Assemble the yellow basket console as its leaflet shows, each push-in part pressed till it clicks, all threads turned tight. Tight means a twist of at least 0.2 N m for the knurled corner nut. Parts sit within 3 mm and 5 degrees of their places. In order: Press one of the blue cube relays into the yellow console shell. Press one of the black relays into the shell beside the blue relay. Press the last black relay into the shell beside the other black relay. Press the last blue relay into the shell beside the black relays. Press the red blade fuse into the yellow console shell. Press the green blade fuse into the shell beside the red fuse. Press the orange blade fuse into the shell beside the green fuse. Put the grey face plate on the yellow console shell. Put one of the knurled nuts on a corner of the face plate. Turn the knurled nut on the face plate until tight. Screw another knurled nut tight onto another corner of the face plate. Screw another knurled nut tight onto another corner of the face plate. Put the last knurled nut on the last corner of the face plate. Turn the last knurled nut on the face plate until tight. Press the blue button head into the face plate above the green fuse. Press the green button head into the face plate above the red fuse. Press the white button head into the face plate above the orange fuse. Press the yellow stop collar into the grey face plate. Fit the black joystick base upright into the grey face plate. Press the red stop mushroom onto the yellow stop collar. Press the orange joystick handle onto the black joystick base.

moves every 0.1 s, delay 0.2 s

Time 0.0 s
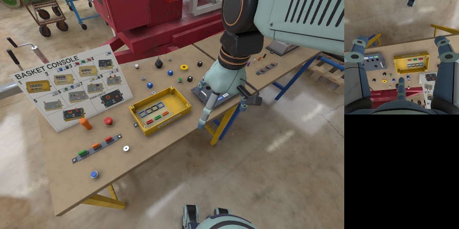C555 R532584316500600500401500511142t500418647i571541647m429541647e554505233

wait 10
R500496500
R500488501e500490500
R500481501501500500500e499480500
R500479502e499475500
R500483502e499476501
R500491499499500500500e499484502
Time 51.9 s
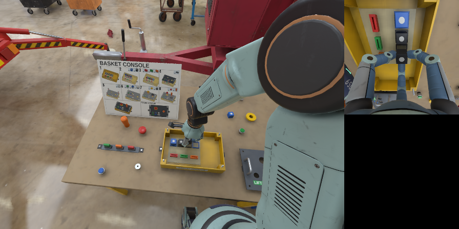C555 R521657323496600500558503581023t500479646i518510646m485508645e539520280

R500511500499501500500
R500511500
R500511500500500500500
R500508499
R500503500
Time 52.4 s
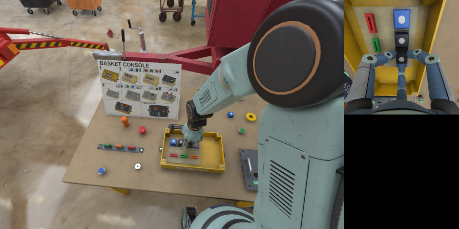C555 R521662323496600499559503581023t500479646i518510646m486508645e538523284

R500502500t501525486i471479478m525485483
Rt501528484i468478475m528484480
Rt501530481i465476471m531482476
R500504500t501530481
R500507500t501530482
R500509500t501529482m530482477
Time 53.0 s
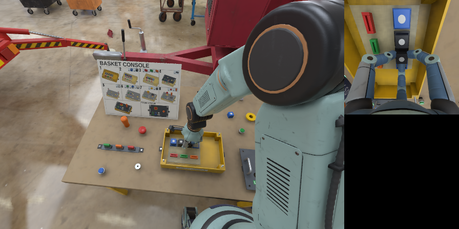C555 R521663323496600499558503581022t500480646i518510646m486508645e538524285

R500510500
R500510500
Rt500529483i464480472m532482474
hold
hold
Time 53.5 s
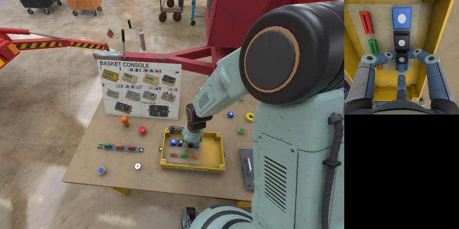C555 R521665323495600500558503581022t500480645i518510645m486508644e537525287

R500504500t500515493i480488489m518489489
R500500500t500499500i500499500m501500500
R500500500500500500500t500498500i502501500m498501500
Rt500497500i502501500m497502500
hold
Ri501500500
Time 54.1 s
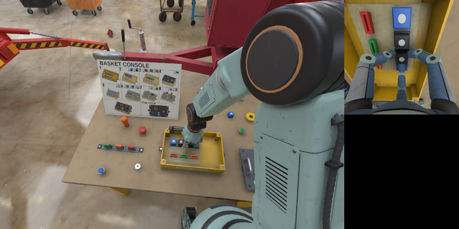C555 R521665323495600500558503581027t500477646i520512646m484509645e538525286

hold
hold
R505487504t500491500i508504500m490505501
R513474510500499500500i508505500m489506501
R527473520500497500500t500492500m490505501
R541479530500496499500t500497501m495503501
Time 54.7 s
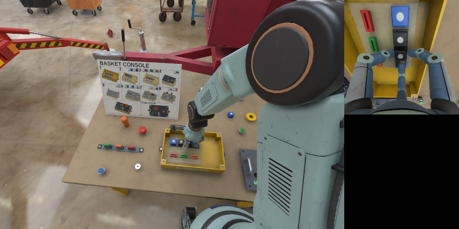C555 R523661324495600500558503581038t500471646i524514646m479513645e539524285

R548485536500495498500
R551488539500494498500
R552492538500494498500
R552495538500495498500m499500500
R553498539500495498500
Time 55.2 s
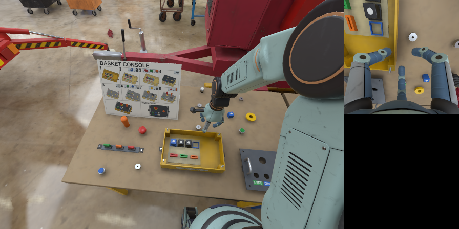C555 R547651341496600499551502586051t500466647i529517646m471517646e550522284

R552501538501495498500
R551505538501495498500
R549509536501495498500
R538516528501496498500
R524520518501497499500
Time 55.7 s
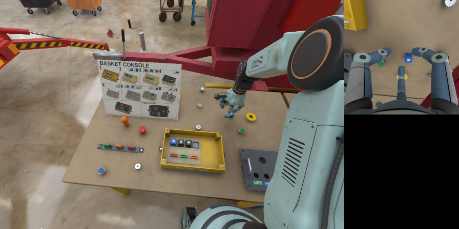C555 R576651362499600499542501591051t500466647i529517646m471517647e563532295

R511514509
hold
hold
hold
R498511497500502499500
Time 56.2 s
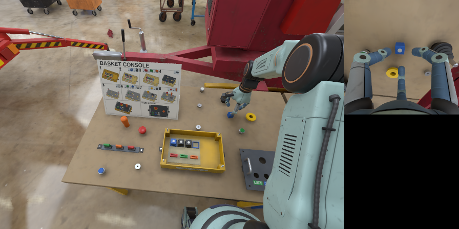C555 R585657368500600500539500592051t500466647i529517646m471517647e569541302

R498521495500504500500
R499523497500503500500
R500519499
R500511500
hold
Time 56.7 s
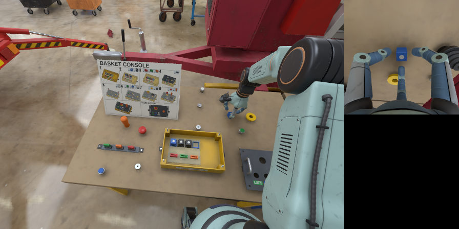C555 R584665367500600500542500591051t500466647i529517646m471517647e569544304

R500500500
Rt500505500i497498500m504498500
hold
Rt500505500i497498500m504498500
Rt500505500i497498500m504498500
Rt500505500i497498500m504498500
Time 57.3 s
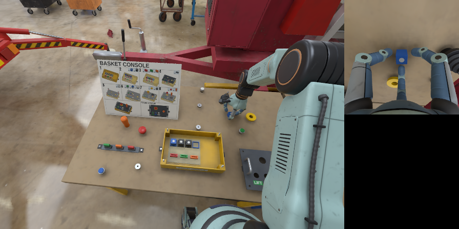C555 R584667367500600500542500591046t500470647i527516646m473515647e569546305

Rt500505500i497498501m504498500
Rt500505500i497498501m504498500
Rt500505500i496498500m504498500
Rt500505500i495497500m504498500
Rt500505500i495497500m504498500
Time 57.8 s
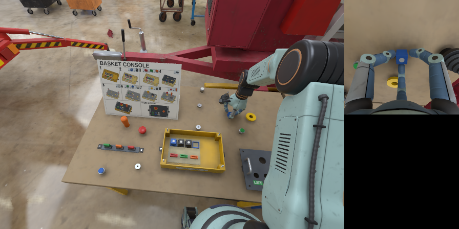C555 R584667367500600500542500591034t500477647i523513647m478513647e569546305

Rt500501499i498499499m501499499
Rt500512494i484491492m515491492
Rt500523486i471483480m528484481
Rt500531481i463478471m536480472
Rt500525486i469481478m529484480
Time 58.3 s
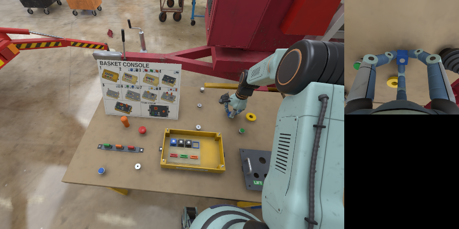C555 R584667367500600500542500591026t500481646i520512647m482510646e569546305

Rt500520489i474483483m524487485
Ri474482483
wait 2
R498485498
R494471495
R481470484500502500500
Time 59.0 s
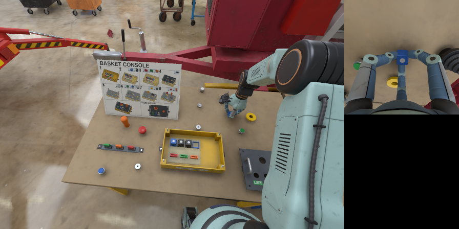C555 R584667367500600500542500591024t500482646i519512646m483510645e569546305

R468475473500504501500
R460481466500504501500t500522488i473480481m526486483
R455485462499504501500t500525486i470478477m529484480
R454489461499504502500t500527483i467477473m532483476
R452492460499505502500t500529482i465477471m533482474
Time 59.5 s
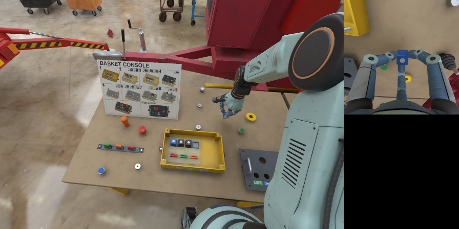C555 R569653355500600501547499588024t500482646i519512646m483510645e562531294

R453496460499505501500m533482475
R453499460499505501500
R453503460499504502500
R455508462499504502500
R466515472500504502500
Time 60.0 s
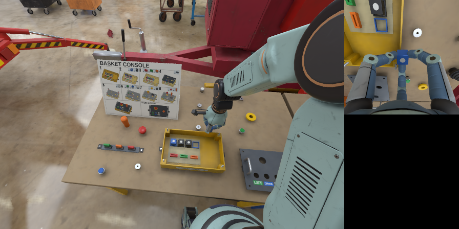C555 R543650333498600501555500584023t500482645i520512646m484510645e550520281

R479519482
R490513491499501501500
R497504498t500526484i467478474m529482478
Rt500524487i470479478m526484482
Rt500520489i474481482m522487486
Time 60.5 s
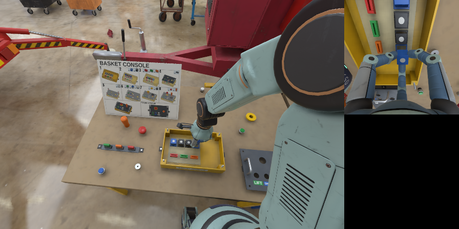C555 R530657322497600500558502581023t500482645i520512646m485510645e543519279

R500501500
R500505499501499500500
R501509498
R501511498
R500511499501500500500
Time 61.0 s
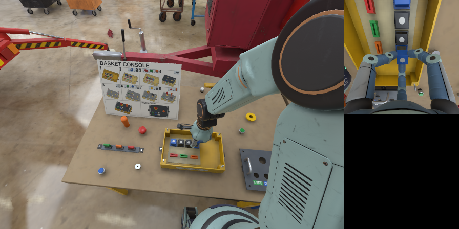C555 R530658322496600501558501582024t500482646i520511646m484510645e543520280

R500510500
R500510500
R500506500
Rt501523487i471481480m523486485
Rt501526485i468480476m526484482
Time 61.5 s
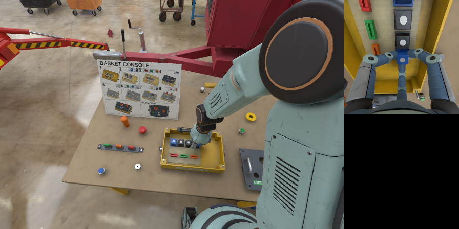C555 R530664322496600502558501582024t500481646i520511646m485510645e542523284

Rt501528483i465478473m529482479
R500502500t501529482i464478471m530481477
R500505500t501529482
R500508500t501529482
R500510500
R500511500
hold
Ri464480473m532481475
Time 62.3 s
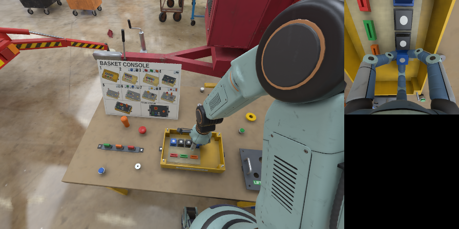C555 R530665322496600502558500582023t500482645i520511646m485509644e542524286

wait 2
R500504500t500515493i480488490m518489490
R500500500500500500500t500499500i500499500m500499500
Rt500498500i501501500m498501500
Rt500497500i502501500m497501500
hold
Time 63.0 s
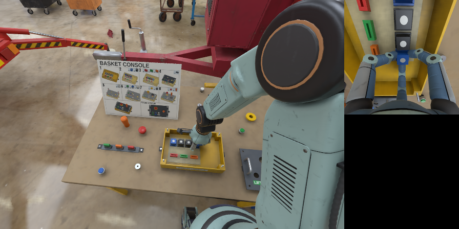C555 R530665321496600502557500582025t500481645i521512646m484510645e542523285

hold
hold
R499484501t500498501m497501502
R496471500t500497501i499499500
R483471499500497500500i498499500
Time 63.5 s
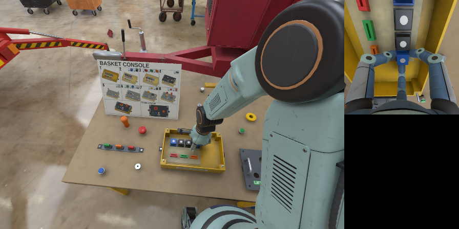C555 R530665321496600502557500582030t500479645i523513646m481511645e542524286

R468479499499494499500
R454486499499492499500
R445491498499490500500
R443494498499489500500
R442497498500488499500
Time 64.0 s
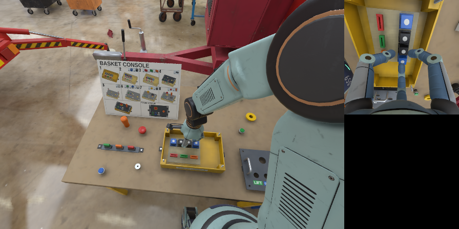C555 R517652321497600502551500586033t500476646i521512646m479512647e538518276

R440499498500488500500
R441501498499489500500
R441502497499489500500
R441504497500489500500
R442506498500489500500
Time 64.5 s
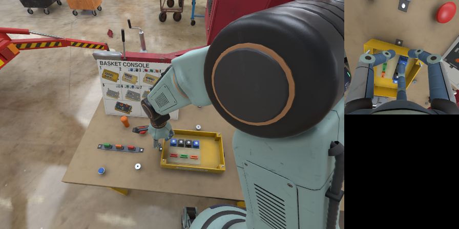C555 R484651321499600501531500595033t500476646i521512646m479512647e522523277

R445508498500489500500
R455511499500491500500
R470512499500495500500
R485508499500498501500
hold
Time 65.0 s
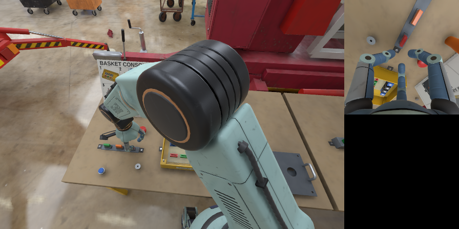C555 R455654320501600500512500599033t500476646i521512646m479512647e505534279

hold
hold
R500510501
R499521501
R499523501
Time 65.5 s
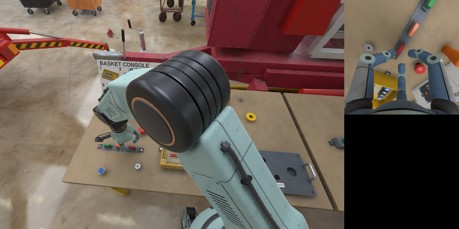C555 R451656319500600500510500600033t500476646i521512646m479512647e502536279

R500518501
R501510500
hold
hold
Rt500505500i496498500m505497500
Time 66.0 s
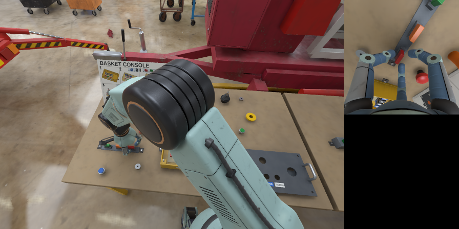C555 R450666320500600500510500599033t500476646i521512646m479512647e499542282

hold
Rt500505500i496498500
Rt500505500i496498500m505497500
Rt500505500i496498500m505497500
Rt500505500i496497500m505497500
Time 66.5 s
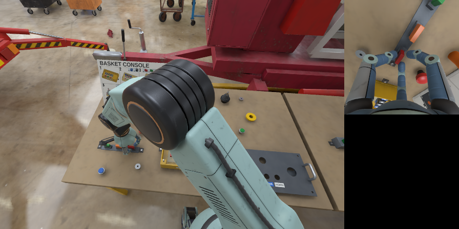C555 R450666320500600500510500599023t500481646i517510646m483510647e499542282

Rt500505500i496497500m505497500
Rt500499500i496497500m501499499
Ri495497500
Rt500499499
Ri495497500
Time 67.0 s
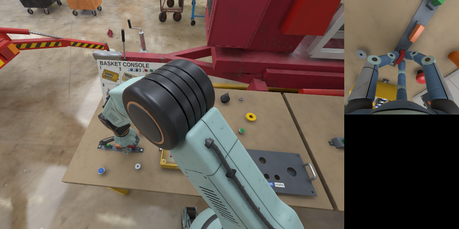C555 R450666320500600500510500599013t500484647i512507647m488507647e499542282

Rt500511495i489493493m512493494
Rt500521489i478486483m524486484
Rt500528483i472482473m530482475
Ri475482476m525484478
Rm526484477
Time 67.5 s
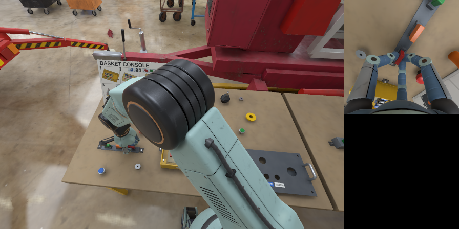C555 R450666320500600500510500599004t500486646i505505645m494505644e499542282

hold
hold
R502485500i474483475
R507470499
R523466496
R540471493m525483477
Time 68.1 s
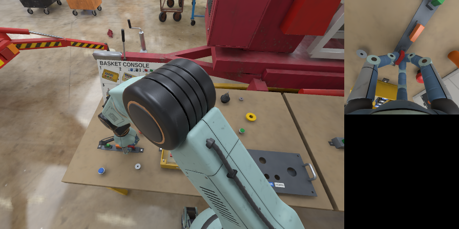C555 R451663320500600500510500599003t500486646i505505645m495505644e500540281

R551476491
R557483490
R560490490
R562496489
R558507490
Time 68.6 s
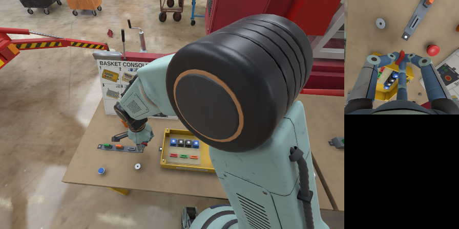C555 R472649316499600500510500599003t500487646i505505645m495505644e517524274

R551517491
R535524494
R519526496
R507517498
hold
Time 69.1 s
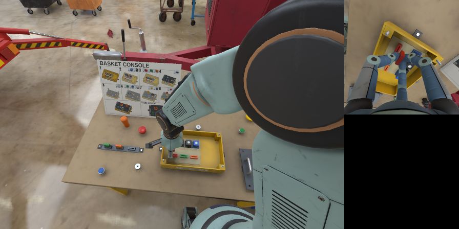C555 R500654311499600500510500600003t500487646i505505645m495505644e529518274

hold
R500500500
R500501500
R500504500
R499507500501500501500
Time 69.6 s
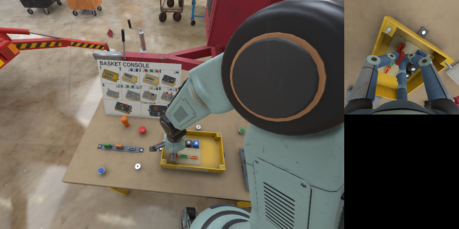C555 R502659310500600500510500599003t500487646i505505645m495505644e528520276

R499508500
R500508499
R500505500
hold
hold
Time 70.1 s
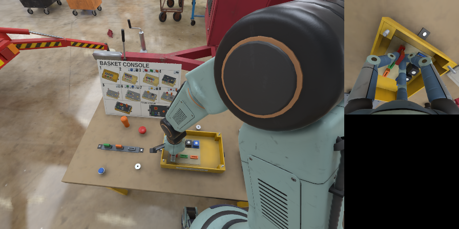C555 R502662310499600501510499600003t500487645i505505645m495505644e527522278

R500503500
R500506500
R500508500
R500507500
R500507500
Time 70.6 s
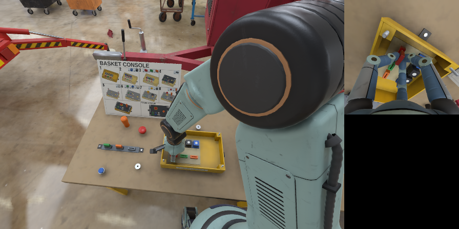C555 R502663310499600501510499599003t500487645i505505644m495505644e526523279

R500508500
hold
hold
R500502500t500513493i486490489m514491490
R500500500t500499500i499500500m501500500
Rt500498500i501501500m498501500
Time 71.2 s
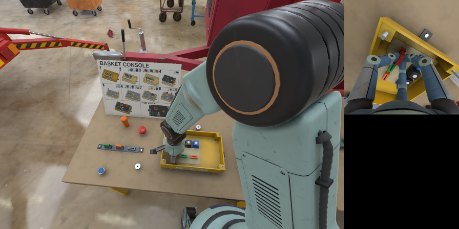C555 R502665310499600501510499599003t500487645i505506644m495506644e525524280

Rt500496500i503502500m497502500
Rt500493500i509504500m492503500
Rt500491501i510504501m491503502
Rt500496501i510503501m491503502
Ri506501501m494502502
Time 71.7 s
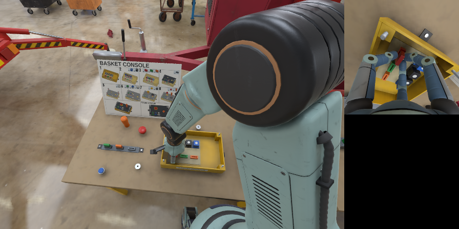C555 R502665310499600501510499599016t500480646i511509645m489509644e526524280

R499497500t500499500i505502501m494502501
R496484501
R491472502
R477469503i502500500
R461472506i501500500
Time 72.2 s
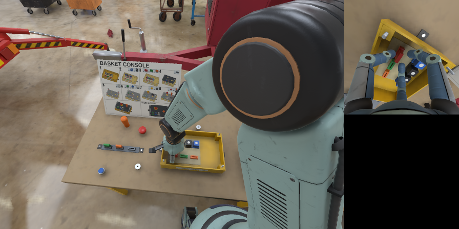C555 R501660310499600501510499600031t500476646i520512647m480512646e527522278

R449480508
R444488509
R442494509
R442498508
R441500508499500500500
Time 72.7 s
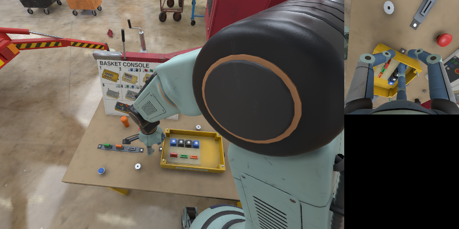C555 R477648314500600501510499599032t500476646i521512647m479512646e521521273

R441503509
R441506509
R442507509
R442509508
R445512508
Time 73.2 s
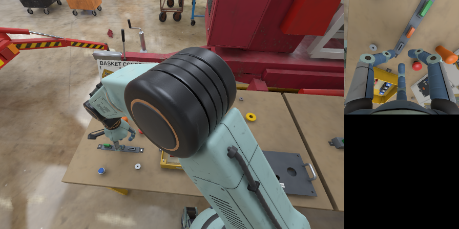C555 R444649319501600500510500599032t500476646i521512647m479512646e503534277

R456515507
R470515505
R485509502
hold
hold
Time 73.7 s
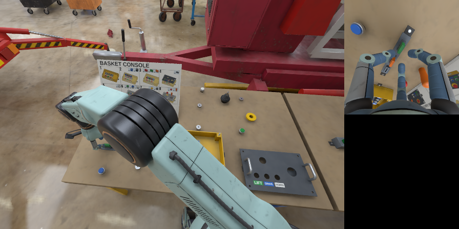C555 R421656322501600500510500599032t500476646i521512647m479512646e487554280

R501500501
hold
hold
R500511500
R500521501
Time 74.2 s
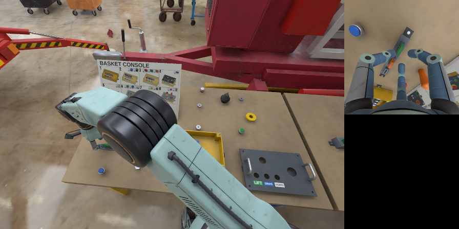C555 R421656323500600500510500599032t500476646i521512647m479512646e486555280

R500524501500501500500
R500519501
R501511500
hold
R500500500
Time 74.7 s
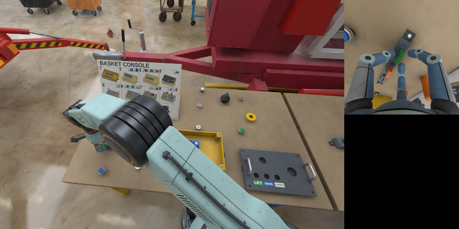C555 R421666323500600500511500599032t500476646i521512647m479512646e484560282

Rt500504500i496498500m504498500
hold
Rt500504500i496497500m504498500
Rt500504500i496497500m504498500
Rt500504500i496497500m504498500
Rt500504500i495498500m504497500
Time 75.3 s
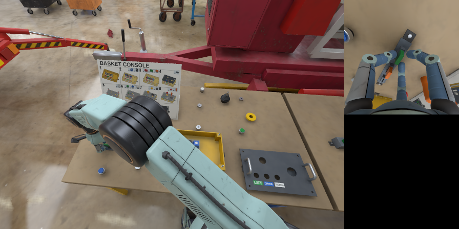C555 R421666323500600500511500599025t500480646i518510647m482510647e484560282

Rt500504500i495498500m504497500
Rt500504500i495498500m504497500
Rt500499500i495497500m505497500
Ri499499500m505497500
Rm506497499
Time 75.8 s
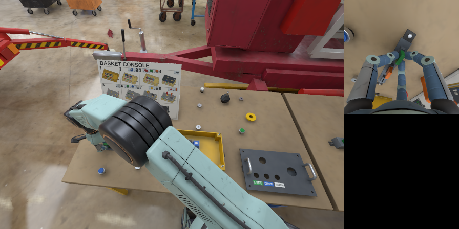C555 R421666323500600500511500599013t500484647i512507647m487507647e484560282

Rt500507497i493495496m506496496
Rt500519491i480488486m517490487
Rt500527485i471483476m526484477
Rt500528483i472482475m527482475
Rm526482476
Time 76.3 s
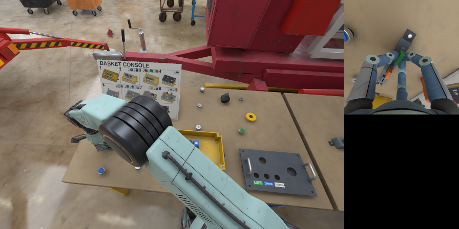C555 R421666323500600500511500599005t500485646i506505645m494505645e484560282

Rt500526483i474482476m525482476
hold
Rt500525484i475481476m525481476
R501498500
R503485500
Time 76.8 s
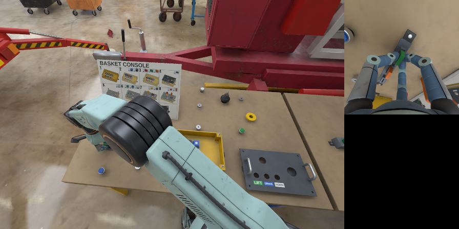C555 R421666323500600500511500599003t500486646i505505645m495505645e484560282

R508473499
R525471497m524480477
R542475494
R553480493i473482475m527483475
R558484492
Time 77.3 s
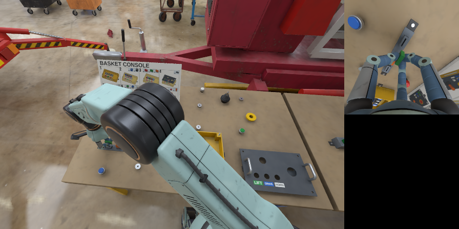C555 R428656322499600500511500599003t500486646i505505645m494505645e489551280

R560487492
R561489491
R560492492
R561494492
R560497492
